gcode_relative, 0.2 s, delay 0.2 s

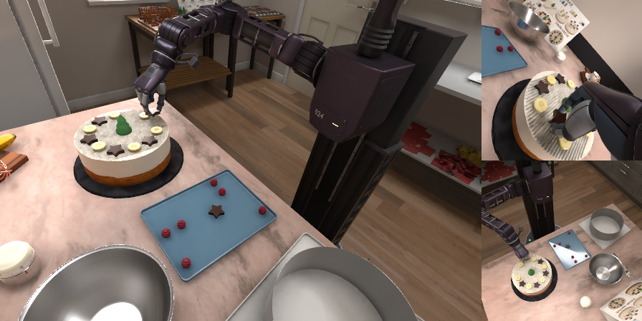R 535 -257 144, 3 1 -100, 93 36 3, 11, tips 13 23 104, 13 55 105, 6 37 56, -9 35 50, -18 34 45. Base. Camera 705 366 527, -47 -59 -66, -83 54 11

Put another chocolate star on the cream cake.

G91 G1 X-0.2 Y-0.5 Z-4.5 A0.0 B0.0 C0.0 S0.0
M100 (thumb) -0.8 -3.4 1.3
M100 (index) -0.7 4.1 1.2
